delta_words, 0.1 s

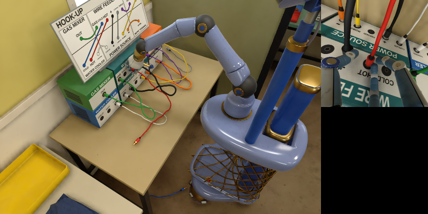R -208 902 1058, -36 87 32, -67 0 -74, 31, tips 0 -48 148, 11 6 147, -9 5 147. Base. Camera 1911, -3 76 64, 100 4 0

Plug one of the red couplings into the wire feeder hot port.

R right 1 up 9 near 2 cw 1 open 13t500500500i500500500m481505504 B500500500
